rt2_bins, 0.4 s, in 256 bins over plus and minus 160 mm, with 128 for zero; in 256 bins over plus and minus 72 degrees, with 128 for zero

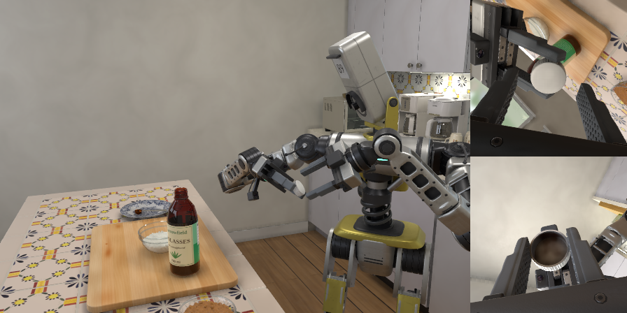R 419 -139 249, 50 84 -19, -74 31 -60, 38. L 416 -105 270, 8 -85 -53, 67 44 -60, 62. Camera 1367 199 568, -86 -46 -22, -47 88 -2

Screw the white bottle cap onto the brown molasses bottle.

0 128 128 128 128 128 128 190 129 113 118 127 128 128 111
